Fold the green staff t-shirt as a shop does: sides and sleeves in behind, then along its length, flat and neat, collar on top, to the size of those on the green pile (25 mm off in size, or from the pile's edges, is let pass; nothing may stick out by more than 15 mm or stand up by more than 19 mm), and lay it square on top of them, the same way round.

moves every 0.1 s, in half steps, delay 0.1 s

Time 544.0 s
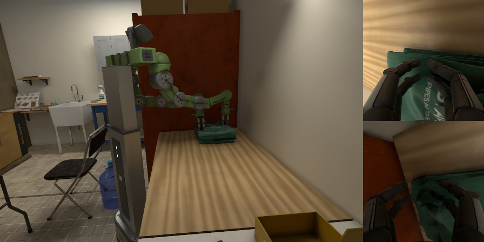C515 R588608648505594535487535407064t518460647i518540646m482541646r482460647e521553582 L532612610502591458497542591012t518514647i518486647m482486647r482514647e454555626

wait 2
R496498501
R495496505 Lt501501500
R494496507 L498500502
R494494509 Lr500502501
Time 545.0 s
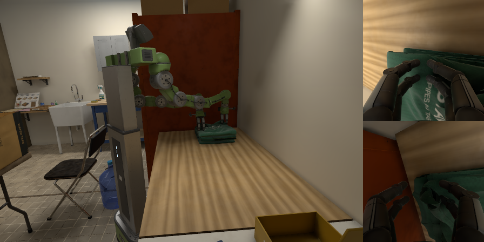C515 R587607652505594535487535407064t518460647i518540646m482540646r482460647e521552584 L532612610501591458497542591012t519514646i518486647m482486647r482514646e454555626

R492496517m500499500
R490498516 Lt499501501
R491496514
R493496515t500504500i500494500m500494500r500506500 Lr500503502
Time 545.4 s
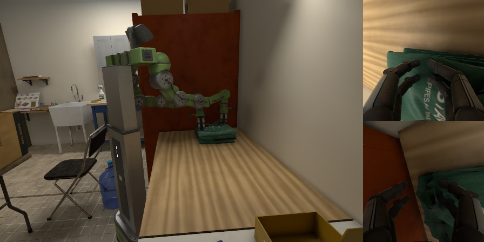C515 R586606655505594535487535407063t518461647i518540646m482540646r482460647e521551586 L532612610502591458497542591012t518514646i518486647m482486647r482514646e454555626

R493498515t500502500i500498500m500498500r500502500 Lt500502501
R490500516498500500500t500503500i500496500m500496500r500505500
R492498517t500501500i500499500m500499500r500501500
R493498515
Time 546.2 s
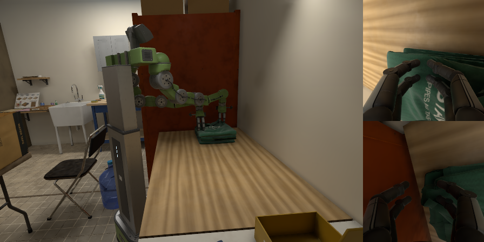C515 R584607661505594534487534407055t518464647i518536646m482536647r482465647e521547591 L532612610502591458497542591013t518514647i518486647m482486647r482514647e454555626

R492500510t500501500i500499500m500499500r500501500 Lr500503500
R494500509t500504499i500494499m500494499r500506499
R496500507t500499500i500501500m500501500r500498500
R495500505
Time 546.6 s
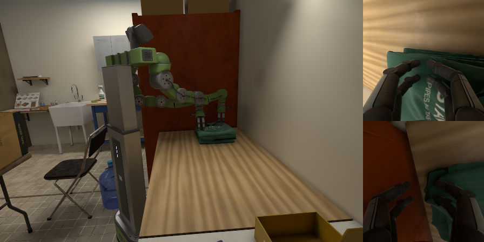C515 R583607664505594533487533407049t518467646i518532646m482532646r482469646e521546592 L532612610502591458497542591012t518514647i518486647m482486647r482514646e454555626

Ri500502501m500503501
hold
hold
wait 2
R497496495i500501500 L498498500500500498500r500503502
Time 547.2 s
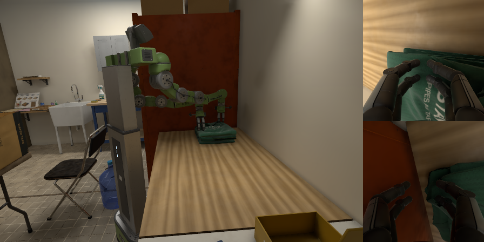C515 R583607664505594533487534407052t518466646i518534647m482535647r482466646e521546593 L532612610502591458497542591012t518514647i518486647m482486647r482514646e454555626

R496494491500498500500 L498496500503498497500
R497492485500496500500r500499501 L496494499503498495500
R496492481500496500500 L498492500506498493500r500503501
R494490478500496500500t500499500i500501500m500501500r500498500 L498490500506496491500
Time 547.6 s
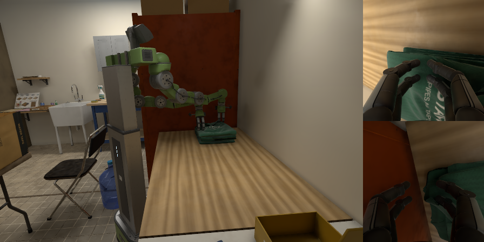C515 R583606662504594533489534407053t518466646i518534647m482535647r482465647e521547591 L532612610505592460497540592013t518514647i518486647m482486647r482515647e452556625

R493490476500494500500 L498488500508496490500t501501500
R493490474500492500500t500498501i500502500m500502500 L498488502508496490500r500500499
R492492472500492500500t500499500r500499500 L498488500508496490500t500499500r500498499
R490494471500492500500t500499500r500499500 L498490500509496488500
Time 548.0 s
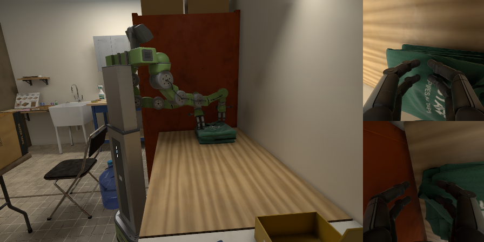C515 R582605656502594534494534406056t518464647i518536647m482536647r482464646e520551587 L532609610514593467497534594013t519515647i518486647m482486647r482515647e447558624

R490496471500490502500 L498492500511496488500
R489496473500490502500t500499500i500501500m500501500r500499500 L500494502509494488500
R487498473500490500500r500499500 L500496502509496486500
R485498474498490500500t500499500i500501500m500501500r500499500 L500498500512496484500
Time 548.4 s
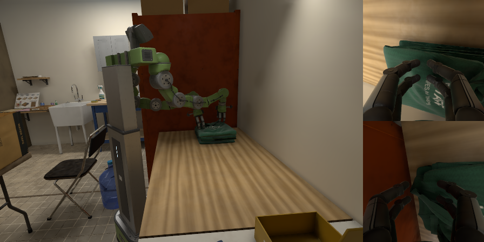C515 R580604651500594534500534406057t518463646i518536647m482537647r482464646e518554583 L533608611523593473497529596012t518514647i518486647m482486647r482515647e442561622

R485498474498490500500t500499500i500501500m500501500r500499500 L498498500512496484500
R485496476500490500500t500499500i500501500m500501500r500499500 L500500502512496484500
R484498478500490500500i500501500m500501500r500499500 L500500502512498484500
R483500482500488502500 L500500500512498484500
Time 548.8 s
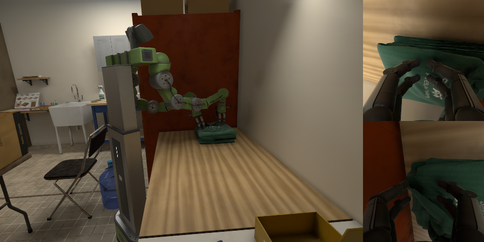C515 R577604646498594534507534406059t518462646i518537647m482537647r482463646e516557580 L534608611534592481498521598012t518514647i518486647m482486647r482515647e437565620

R481500484498488502500 L500502502512496484500
R481500484498488500500t500499500i500501500m500501500r500499500 L500502502512496484500
R479502485498490500500 L500502500511496486500
R479504485498490500500 L500502500511496486500
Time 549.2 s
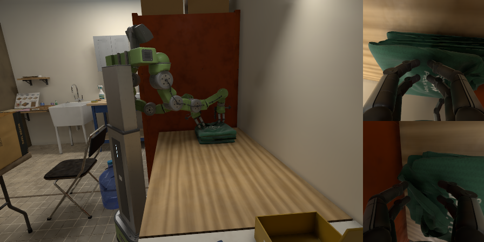C515 R573604643495594532515533407060t518462646i518538647m482538647r482462646e514558578 L535609612544589490497513599012t518514647i518486647m482486647r482515647e431569619

R478504489498490500500 L500506500508498490500
R481502492500490500500 L498510502504500493500
R485502495500492502500 L498512502
R487502495498494502500i500501500m500501500r500499500 L498510502503500497500
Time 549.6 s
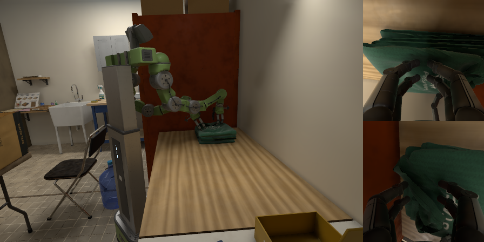C515 R570605641493595532521532408060t518462646i518538647m482538647r482462646e512560577 L535611612549587493497510599012t518513647i518486647m482486647r482515647e428571618

R491502496 L498508500
R493500496500498500500 L498506500t500501500
Li500501500
Lt500502501
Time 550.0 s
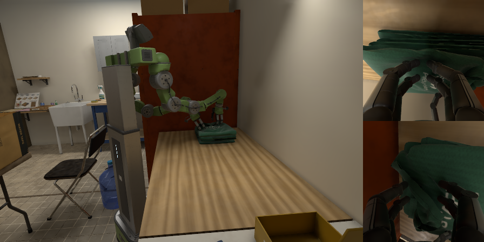C515 R569606640492595531523532408061t518462646i518539647m482539647r482461646e512560577 L535611612550586494497508600011t518513646i518486647m482486647r482515647e428571618

Lt500502501
hold
Lt500502501
Lt500503501i500501499
L498504502496500499500
R498500502 L497502503490500500500
L497500505486500499500
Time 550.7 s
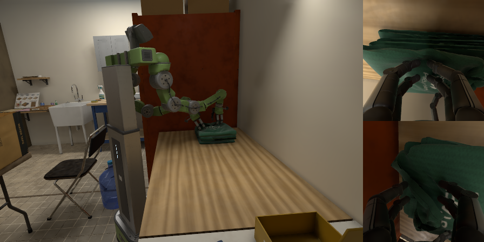C515 R569606640492595531523532408061t518462646i518539647m482539647r482461646e512560577 L535611612550586492497511599011t518513646i518486646m482486647r482515647e428572619

R495500503 L497500503484500499500t500503501
R495500503 L497502503484500499500
R493500503 L497502503484500499500i500500501
R493500503500498500500 L497502503484500501500
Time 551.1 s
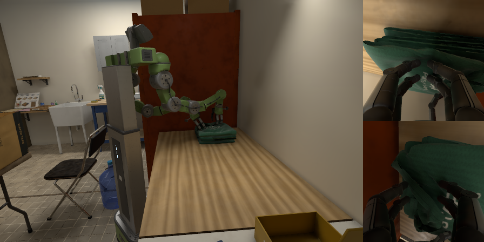C515 R568606641492595531523532408061t518462646i518539647m482539647r482461646e511561577 L535611613551584482497522597011t518514646i518487646m482486647r482515647e427572620

R493502505 L497502503482500500500
R492504507500498500500 L497500503482500498500
R492504509 L497502503484500499500
R492502509500498500500 L497502503484500501500
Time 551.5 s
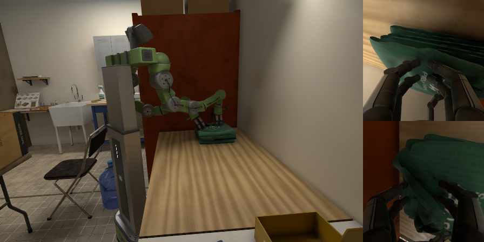C515 R567607642491595531524532408061t518462646i518539647m482539647r482461646e511561578 L535611613551581471497535594012t518514646i518486647m482486647r482515647e427572622

R490502510 L497502503484500501500
R490502510500498500500 L498502502486500499500
R490500510500498498500 L498502500
R490500510 Lt501503502
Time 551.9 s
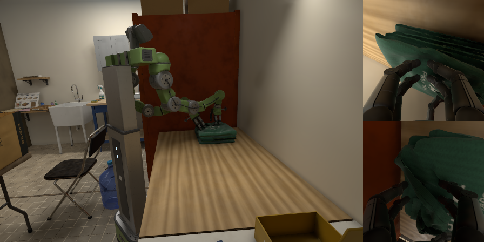C515 R565608644491595530525532409061t518462646i518539647m482539647r482461646e510561579 L535610614551579466497542591012t518514646i518486647m482486647r482515647e427572623

R489500512500498500500
R489498512
R489498512 Lt500502501
R489498512i500499500m500499500r500501500
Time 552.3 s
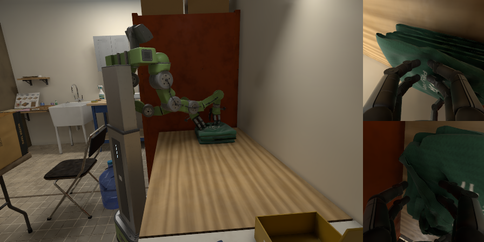C515 R563608647491595530526532409061t518462646i518539647m482539647r482461646e510561580 L535610614552578466497542591012t519514647i518486647m482486647r482515647e427572623

R489498514
R489498514
R487498514
R489498514t500501500 Lt500502500
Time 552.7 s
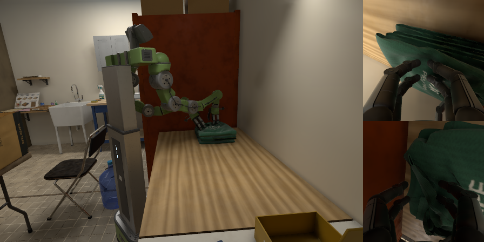C515 R561608650491595530526532409060t518462646i518538647m482538647r482462646e509560581 L535610614551579466497542591012t519514647i518486647m482486647r482515647e427572623

R489498514
R489498514t500503500i500496500m500496500r500504500
R489498514t500501500i500499500m500499500r500501500
R489498514t500503500i500496500m500496500r500504500
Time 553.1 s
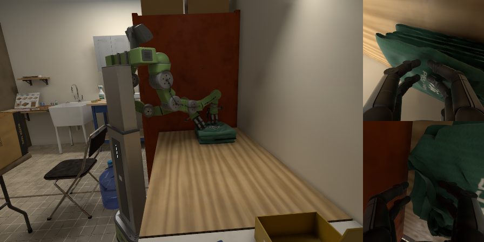C515 R559608654491595530526532409057t518464646i518536647m482536647r482464646e509560583 L535610614551579466497542591012t518514646i518486647m482486647r482515647e427572623

R489498512t500499500i500501500m500501500r500499500
R489498512t500500501i500501500m500500499r500499500
R489498514t500499500i500501500m500501500r500499500
R489500514t500501500i500499500m500499500
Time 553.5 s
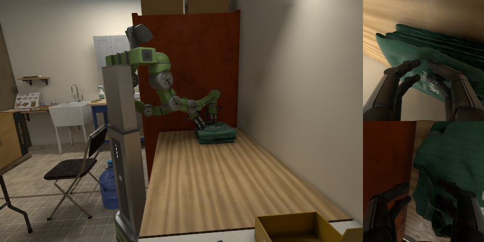C515 R557608656491595530526532409057t518463647i518536647m482536646r482464646e508560585 L535610614551578466497542591012t518514646i518486647m482486647r482515647e427572623

R489500514i500499500r500501500
R491500512t500502500i500497500m500497500r500503500
R491498512t500501500i500499500m500499500r500501500
R489500512r500501500
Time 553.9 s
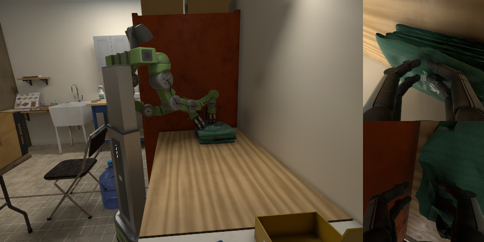C515 R556608659491595530526532409054t518465647i518535647m482535647r482465646e508559586 L535610614551578466497542591012t518514646i518486647m482486647r482515647e427572623

R489500512
R492500510
R492500509
R492500509
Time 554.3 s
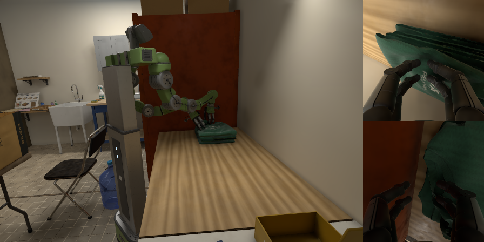C515 R554608662491595530526532409054t518465647i518535647m482535647r482465646e507559588 L535610614551578466497542591012t518514646i518486647m482486647r482515647e427572623

R494500507
R495498505t500501500i500499500m500499500r500501500
R495500503
R495498503
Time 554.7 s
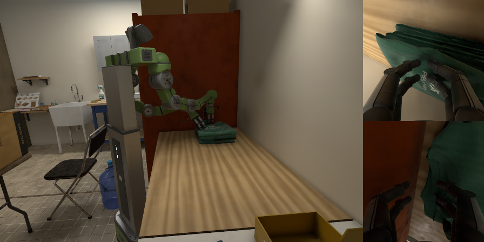C515 R553608663491595530526532409053t518465647i518534647m482535647r482466646e507559588 L535610614551578465497542591012t518514646i518486647m482486647r482515647e427572623

Lt500501502
hold
hold
R498500498 Lt500502501
Lt500502500
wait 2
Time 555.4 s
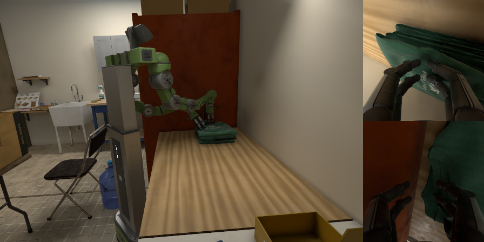C515 R553608664491595530526532409052t518466647i518534647m482534647r482466646e507559588 L535610614551579466497542591011t518514647i518486647m482486647r482515647e427572623

hold
R500498498 Lt500503501
hold
hold
Lt500502500
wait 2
R498496500 L498500500
R498494498 L496496499t501503501i500499500m500499500
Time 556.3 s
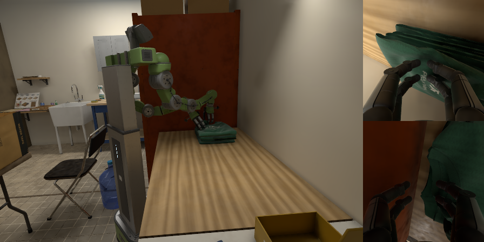C515 R553608664491595530526532409052t518466647i518534647m482534647r482466646e507559588 L535610614551578465497542591011t518514646i518486647m482486647r482515647e427572623

R500486498500502500500 L497492497502502502500
R502480498t500499500i500501500m500501500r500499500 L497486497t501503501
R504472499500502500500 L496482499t500503501
R505468497500502500500i500502500m500502500r500498500 L496480501502500500500i500499500m500499500r500501500
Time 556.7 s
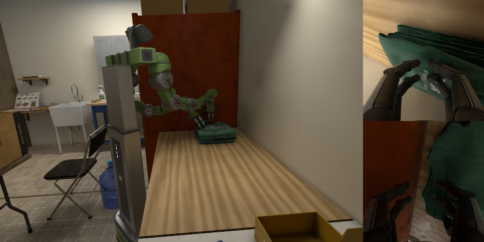C515 R554604663491595530525532408053t518465647i518535647m482535647r482465646e507557589 L534608614550579466497541591015t519517647i518486647m482485647r482515647e428571623

R507462495500504500500t500499500 L496480499503500503500t499499500
R510462492t500498500i500502500m500502500r500498500 L496482499i500499500
R513466488500504500500 L496482499502502502500
R518468483500506500500t500497500i500502500m500502500r500498500 L496482499
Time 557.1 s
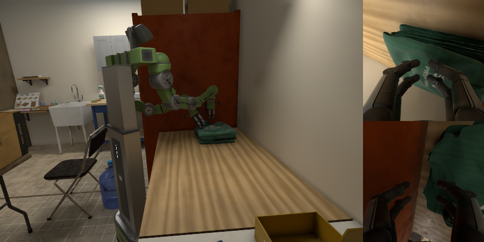C515 R557597662492595531523532408056t518464647i518536647m482536647r482464646e509555589 L534604614549581467497540592015t518516647i518485647m482484647r482515647e428569623

R525470477500506500500t500498500i500502500m500502500r500498500 L497486497
R531472468500506500500t500498500i500503500m500503500r500497500 L497492497502500500500
R534474458500506500500t500498500
R537476453500506500500t500498500i500503500m500503500r500497500
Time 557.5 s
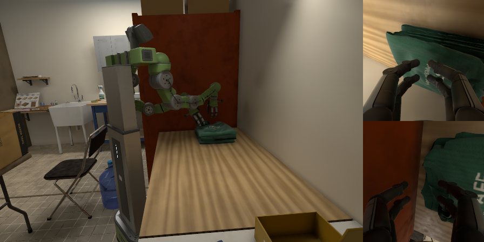C515 R563592656493595531518532407061t518461647i518538647m482539647r482461646e512553586 L534603614548581467497539592015t518516647i518485647m482484647r482515647e429569623

R538478449500506500500t500498500 L498498500
R538482447498506500500t500498500i500503500m500503500r500497500
R537482444498506500500t500498500
R533484444500506500500t500497500i500503500m500502500r500498500 L500496502500500502500
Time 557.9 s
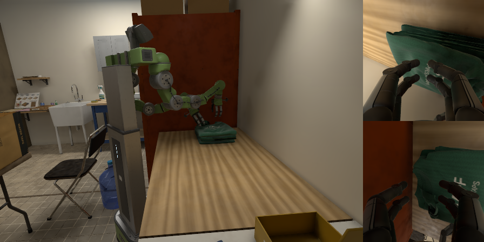C515 R571588645495595531514532406066t518459647i518541647m482541647r482459646e515551581 L534603614548581467497539592015t518516647i518485647m482484647r482515647e429569623

R531488443500506500500m500502500r500498500 L500494502501502504500
R526490444500504500500t500497500i500502500m500502500r500497500 L500492502503502505500
R524492446500504500500t500497500i500503500m500503500r500497500 L499492504505502507500
R522492445m500503500 L501490506506502510500
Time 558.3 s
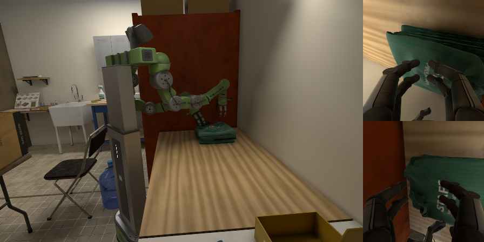C515 R577586633496595532511533406071t518456647i518543647m482543647r482456646e517551575 L534602614545584468496537593015t518516647i518485647m482484647r482515647e431567623

R520494445500504500500t500497500i500504500m500504500r500496500 L502488509508504510500
R520494445r500497500 L504488509508504512500
R520494445500502500500t500496500i500504500m500504500r500496500 L504488509507504514500
R518494443500504500500t500498500 L504488509507504514500
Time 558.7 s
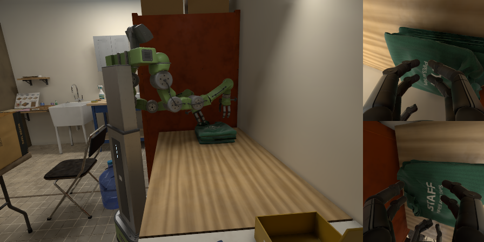C515 R582585621497594533509533406078t518453647i518547647m482547647r482453646e518551569 L535600616536589472496532595015t518516647i518485647m482484647r482515647e438562624

R517494440t500496500i500504500m500504500r500496500 L502488511508504512500
R517492438t500498500i500502500m500502500r500498500 L502488511510504512500
R515496438498502500500t500496500i500504500m500504500r500496500 L504490511510504512500
R513496437500504500500t500498500i500502500m500502500r500498500 L504494511510504512500
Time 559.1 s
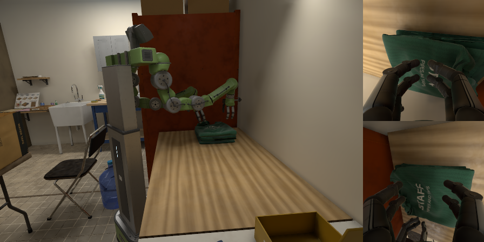C515 R586584608497594533507533406085t518449647i518550647m482550647r482450647e519551563 L536598619527593476496525597015t518516647i518485647m482484647r482515647e444557624

R513496439500504500500t500496500i500505500m500505500r500495500 L504494511510502512500
R511496441t500499500i500502500m500502500r500498500 L504494511512502513500
R509496447500502500500t500496500i500504500m500504500r500496500 L502494511512502513500
R507496450500502500500t500499500i500501500m500501500r500499500 L502494511512502513500
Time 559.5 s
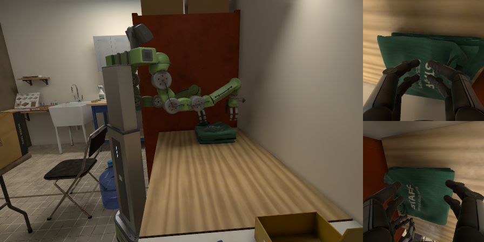C515 R589584596498594534505534406091t518446647i518554647m482554647r482446647e519551557 L537597621518597483496518598015t518516647i518485647m482484647r482515647e450553624

R503496458500502500500t500496500i500503500m500503500r500496500 L504494511512500513500
R502498464t500499500r500498500 L504496511512500513500
R502498472t500497500i500503500m500503500r500497500 L504496511512502511500
R500498480498502500500 L504496511512502511500
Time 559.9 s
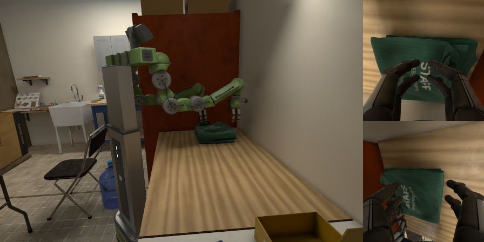C515 R590584588499594534504534406097t518444647i518556647m482556647r482443647e519550554 L538597624509599492496509600015t518516647i518485647m482484647r482515647e456548623

R499498485 L504496509510502510500
R498498491 L502498509508500510500
R497498495 L500498508507500508500
L499496506507500506500
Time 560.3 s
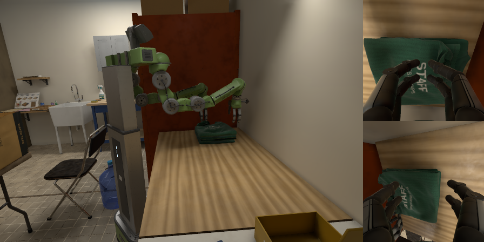C515 R591584586499594533503533406099t518442647i518557647m482557647r482443647e519550553 L539596626502600498496502600015t518516647i518485647m482484647r482515647e461544623

L497498503
L498498502
L498500502
hold
hold
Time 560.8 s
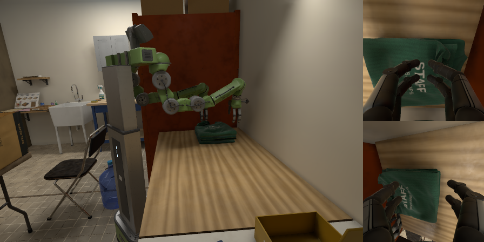C515 R591584586499594533503533406099t518442647i518558647m482557647r482442647e519550553 L540596626500600500496500600015t518516647i518485647m482484647r482515647e462543622

hold
hold
hold
R496496501
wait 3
L496500499502500500500
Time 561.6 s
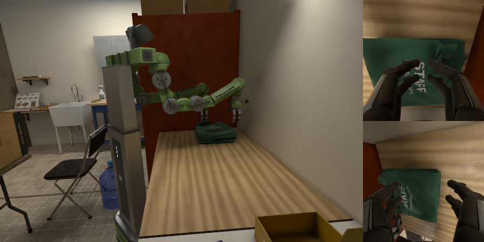C515 R590583586499594533503533406099t518442647i518558647m482557647r482442647e519550553 L540596626500600500496500600015t518516647i518485647m482484647r482515647e462543622

L496502499
L496506499504498501500
L496510499504494501500
L496514499506492501500
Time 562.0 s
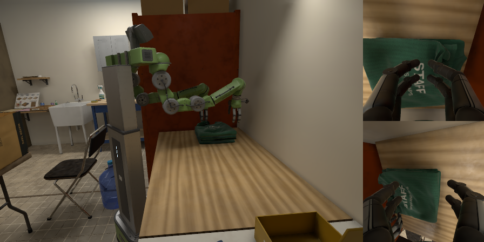C515 R591583586499594533503533406099t518442647i518558647m482557647r482442647e519550553 L539598626500600502494498600015t518516647i518485647m482484647r482515647e463544622

L496518501506492499500
L496520499506494499500
L494522499506494499500
L496524499508492500500
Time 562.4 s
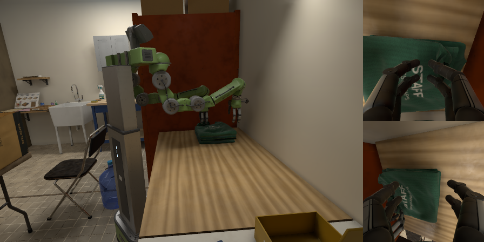C515 R591583586499594533503533406099t518442647i518558647m482557647r482442647e519550553 L539602626499600507489493599015t518516647i518485647m482484647r482515647e462546620

L496528499508492502500
L496528499506494501500
L496528499
L496528501500498498500
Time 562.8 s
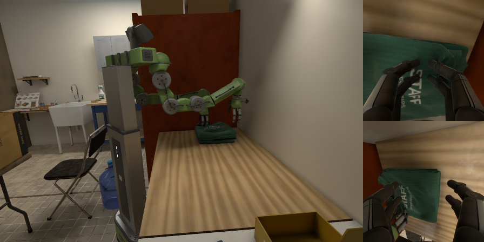C515 R591584586499594533503533406099t518442647i518558647m482557647r482442647e519550553 L539609626498599511485489598015t518516647i518485647m482484647r482515647e463548619

L498528502
L496522501
L498510502t500502500i500498500m500498500r500502500
L495506503498500500500i500496500m500497500r500503500
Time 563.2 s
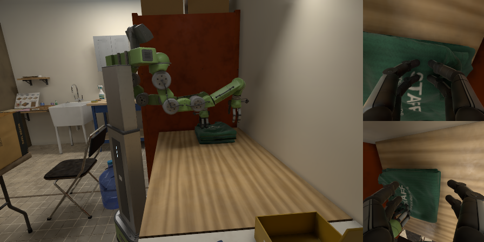C515 R590583586499594533503533406099t518442647i518558647m482557647r482442647e519550553 L539613626498599511484489598015t518516647i518485647m482484647r482516647e462550619

L497502505496500499500i500496500r500502500
L496502507494500499500t500505500i500492500m500493500r500506500
L494502507t500503499i500494500m500496500r500504500
L494502507496500499500t500508499i500490500m500491500r500509500
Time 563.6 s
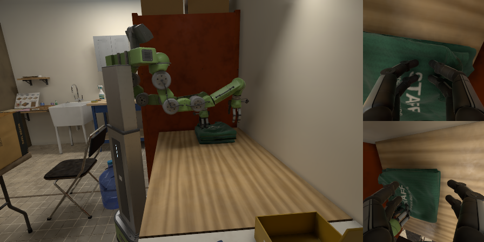C515 R590583586499594533503533406099t518442647i518558647m482557647r482442647e519550553 L539613627499600508484492598023t518520647i518481646m482480646r482520647e462551621

L496502507496500499500t501505500i500493501m500494501r500505500
L496500507496500499500t501509500i500489501m500490500r500510500
L495500505t501507500i500490501m500491500r500508500
L495502505498500500500t500510500i500487501m500489500r500510500
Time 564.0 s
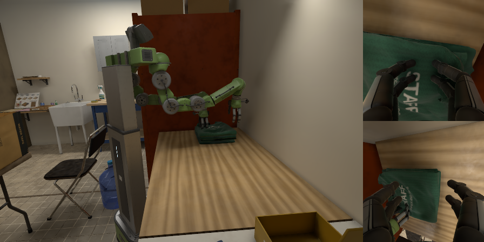C515 R590583586499594533503533406099t518442647i518558647m482557647r482442647e519550553 L539613629499600505484495599037t519527646i518474646m482473646r482527646e462551622

L497502505496500499500t500508500i500488501m500490500r500509500
L497502505t499508500i500488500m500490500r500509499
L494502507t499509500i500487500m500489500r500510499
L494502507498500500500i500488500
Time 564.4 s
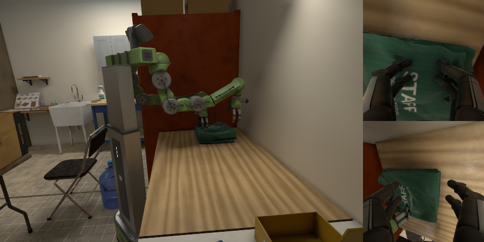C515 R590583586499594533503533406099t518442647i518558647m482557647r482442647e519550553 L538613630500600503484497599055t518536646i518464646m482463646r482537645e461551623

L494502507t500509500i500487500m500491500r500509500
L494502507
L494502507i500493501r500505501
L494502507498500500500t500502501i500499501m500499501r500500501
